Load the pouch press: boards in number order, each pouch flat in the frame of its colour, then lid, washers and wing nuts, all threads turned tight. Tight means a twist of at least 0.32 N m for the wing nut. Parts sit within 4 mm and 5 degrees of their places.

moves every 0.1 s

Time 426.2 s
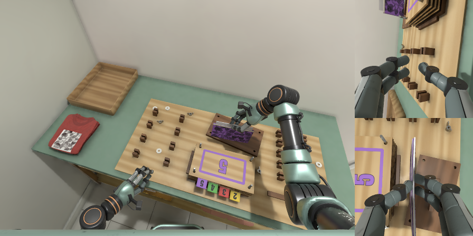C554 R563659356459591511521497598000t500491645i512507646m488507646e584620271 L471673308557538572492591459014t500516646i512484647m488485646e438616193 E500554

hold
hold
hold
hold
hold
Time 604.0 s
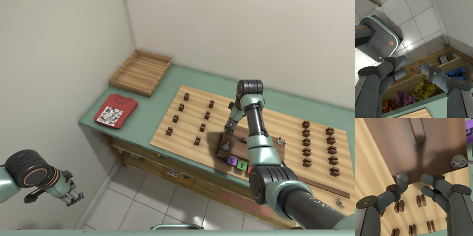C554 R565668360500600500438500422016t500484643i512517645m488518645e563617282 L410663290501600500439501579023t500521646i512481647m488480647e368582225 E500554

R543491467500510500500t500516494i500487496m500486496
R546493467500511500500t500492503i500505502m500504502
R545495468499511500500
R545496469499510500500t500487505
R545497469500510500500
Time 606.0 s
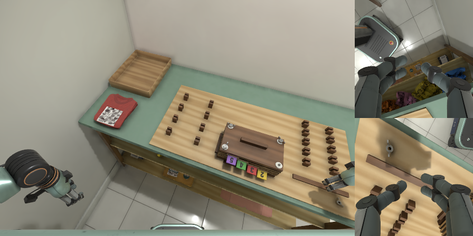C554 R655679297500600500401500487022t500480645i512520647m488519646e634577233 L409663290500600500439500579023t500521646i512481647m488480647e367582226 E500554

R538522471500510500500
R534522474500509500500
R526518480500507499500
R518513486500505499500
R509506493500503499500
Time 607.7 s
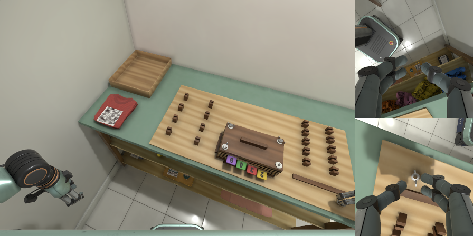C554 R670690286500600500400500498022t500480645i512520647m488519646e630588233 L409663290500600500439500579023t500521646i512481647m488480647e367582226 E500554

R500516499
R500517499
R499516499
R499513500
R499507500
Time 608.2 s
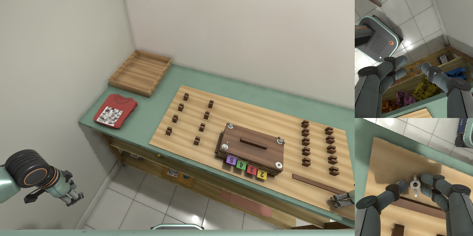C554 R670698286499600500400499496022t500480645i512520647m488519646e624597237 L409663290500600500439500579023t500521646i512481647m488480647e367582226 E500554

hold
R500499499
Rt500504500i500496500m500496500
Ri500495500
Rt500505500i500495500m500495500
Rt500505500i500495500m500495500
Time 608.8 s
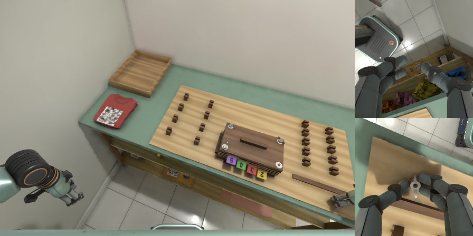C554 R670699286500600500400500496015t500483645i512515647m488515646e624597237 L409663290500600500439500579023t500521646i512481647m488480647e367582226 E500554

Rt500505500i500495500m500495500
Rt500505500i500495500m500495500
Rt500499500i500495500m500500499
Rt500504499i500497499m500496499
Rt500512495i500493496m500491496
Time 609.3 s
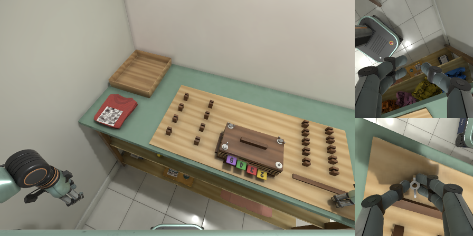C554 R670698286500600500400500496010t500485646i512511647m488513647e624597237 L409663290500600500439500579023t500521646i512481647m488480647e368582226 E500554

Rt500519491i500489494m500486494
Rt500515493i500491496m500489496
Rt500513494m500488496
hold
Rm500488495
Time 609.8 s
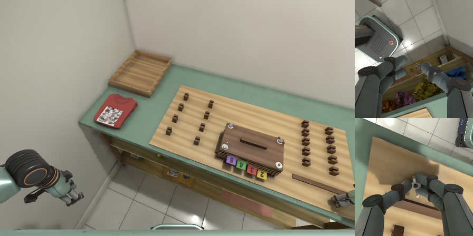C554 R670698286499600500400499496006t500488645i512510646m488512647e624597237 L409663290500600500439500579023t500521646i512481647m488480647e367582226 E500554

hold
R500497499
R500488499
R498477501500499500500
R488467506499494502500
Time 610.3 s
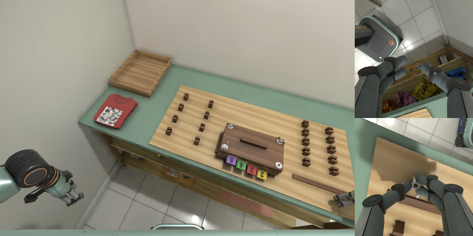C554 R669694287500600500400500495006t500488645i512510646m488512647e627593235 L409663290500600500439500579023t500521646i512481647m488480647e367582226 E500554

R477463512498490505500
R468463517498487506500t500513494m500487494
R464467520498486506500t500515493i500490496m500485494
R460471522498485505500t500517492i500488495m500484493
R459475522499486503500
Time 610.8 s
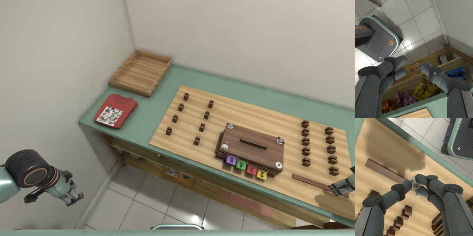C554 R653677296492600495404491473005t500488645i512509646m488512647e634579234 L409663290500600500439500579023t500521646i512481647m488480647e367582226 E500554

R457479523500486502500t500515493i500490496m500485494
R457482523500486502500t500512495i500493498m500488495
R455485525501487501500
R454489525502488499500i500492497
R454492524503488498500
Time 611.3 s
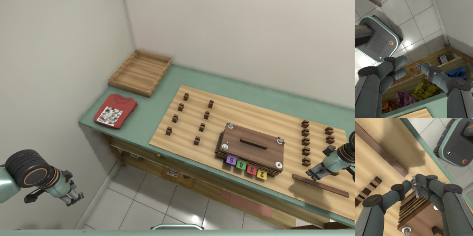C554 R630668309492600494414490451006t500488645i512509646m488512647e631586236 L409663290500600500439500579023t500521646i512481647m488480647e367582226 E500554

R454494524503489497500
R456496523503491497500
R458498522504492496500
R468499517503494497500
R477499512502496498500
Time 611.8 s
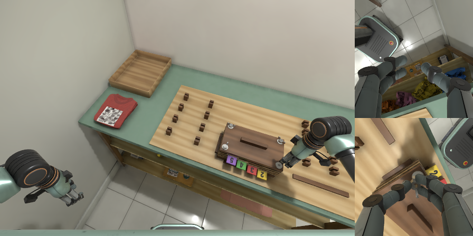C554 R609667321499600499422498437006t500488645i512509646m488512647e615608242 L409663290500600500439500579023t500521646i512481647m488480647e368582226 E500554

R488499506
R496499500501499499500
hold
hold
hold
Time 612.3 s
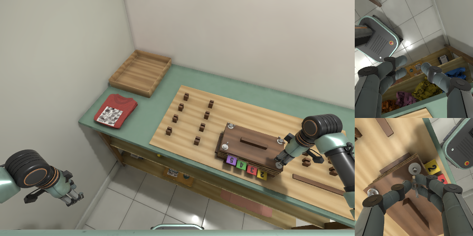C554 R606667322500600500424500435006t500488645i512509646m488512647e612611243 L409663290500600500439500579023t500521646i512481647m488480647e367582226 E500554

hold
R501500499
hold
hold
R500500499
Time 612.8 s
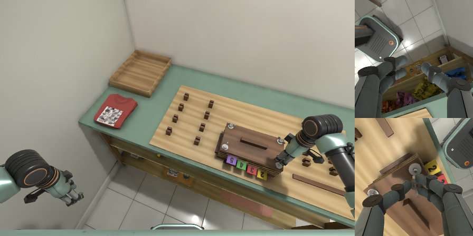C554 R606667322500600500424500435006t500488645i512509646m488512647e612611243 L409663290500600500439500579023t500521646i512481647m488480647e368582226 E500554

hold
hold
R504504494
R507509490
R507512491
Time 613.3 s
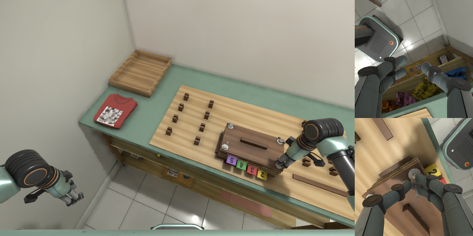C554 R608670320500600500424500435006t500488645i512509646m488512647e613610241 L409663290500600500439500579023t500521646i512481647m488480647e368582226 E500554

R504511495
R501509498
R500506499
R499503500
Rt500513494m500487495
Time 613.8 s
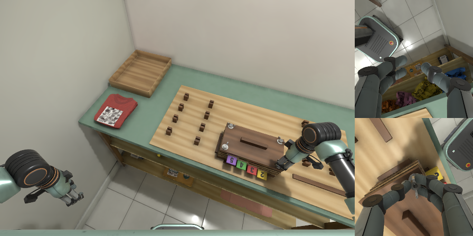C554 R608673320500600500424500435005t500488645i512509646m488512646e612611241 L409663290500600500439500579023t500521646i512481647m488480647e368582226 E500554

Rt500515493i500491496m500486494
Rt500514494i500492497
R501499499t500512495i500493497m500487495
hold
R501500499
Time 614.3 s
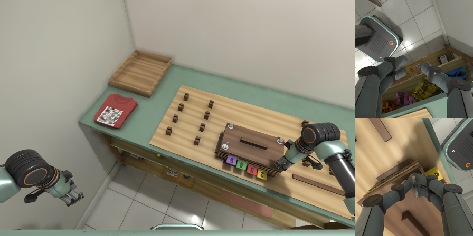C554 R608674320500600500424500435006t500488645i512509646m488512647e612611240 L409663290500600500439500579023t500521646i512481647m488480647e368582226 E500554

R501502499
R501502499
hold
Rt500506498i500496499m500493498
Rt500499500i500500501m500499500
Rt500499500i500502500m500501500
Rt500497500i500503500m500502500
Rt500497499i500504499m500503499
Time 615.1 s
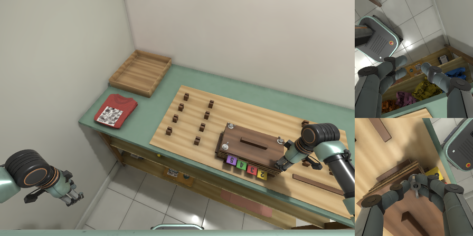C554 R608674320500600500424500435011t500485645i512512646m488515647e611611240 L409663290500600500439500579023t500521646i512481647m488480647e368582226 E500554

Rt500492500i500510500m500507500
Rt500492500i500513500m500510499
Ri500510500m500509499
Rt500497500i500504500m500503500
hold
hold
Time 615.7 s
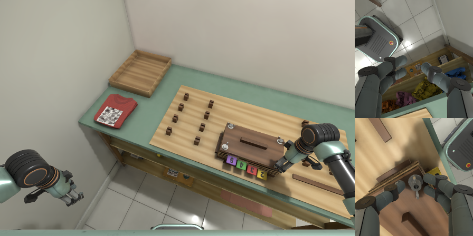C554 R608674320500600500424500435029t500477645i512523646m488523647e611611240 L409663290500600500439500579023t500521646i512481647m488480647e368582226 E500554

Rm500499500
R500497499
R500494499
R500493499
hold
hold
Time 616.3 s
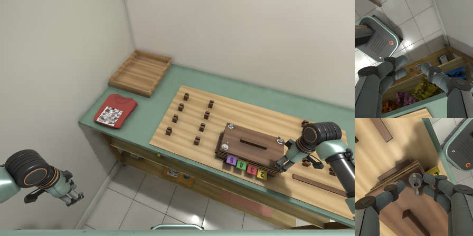C554 R608672320500600500424500435029t500477645i512523646m488523647e612610240 L409663290500600500439500579023t500521646i512481647m488480647e368582226 E500554

hold
R501498484500499501500
R499498471500498501500
R490498470500498500500
R479499480500498500500
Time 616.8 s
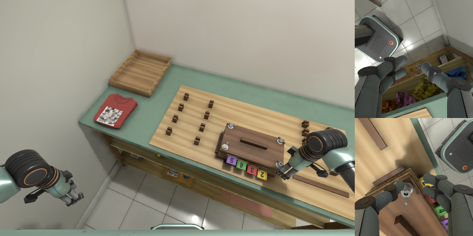C554 R607672311500600500425500434031t500475646i512523646m488523647e618605233 L409663290500600500439500579023t500521646i512481647m488480647e367582226 E500554

R474499495500498500500
R475499511500498501500
R485499523500498501500t500503499
R500499528500497500500
R516499522t500501500
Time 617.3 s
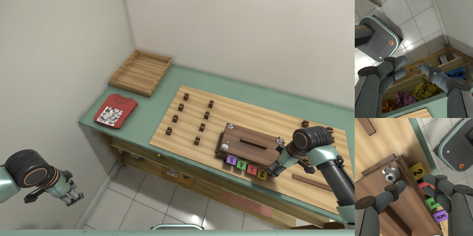C554 R599672317499600500428499431027t500479644i512523646m488523647e608614238 L409663290500600500439500579023t500521646i512481647m488480647e368582226 E500554

R526500511500497500500
R528500494t500496501
R523500481501498500500t500494502
R510501473500498499500t500492502
R498502471499498499500t500490503
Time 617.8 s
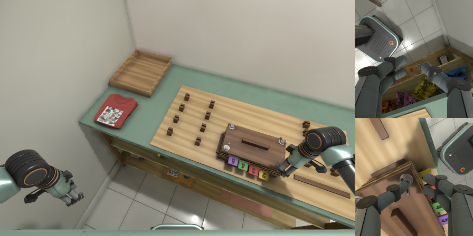C554 R608672314499600501431500428027t500479645i512523646m488523647e618606234 L410663290501600500439501579023t500521646i512481647m488480647e368582225 E500554

R485502480499498500500t500493502
R479503492
R479503507498499501500t500507499
R485503520499498501500t500510499
R501503525499498501500t500509499
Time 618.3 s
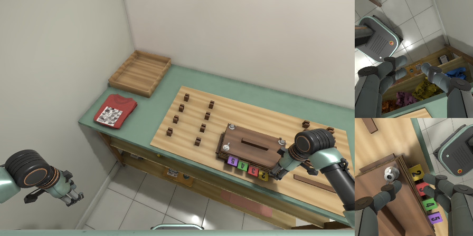C554 R599672314500600500434500425034t500472646i512523646m488523647e609613236 L409663290500600500439500579023t500521646i512481647m488480647e367582227 E500554

R516501522499498500500t500504499
R526499507500498500500
R528499491500498500500
R520500476500498500500
R506500469500498500500
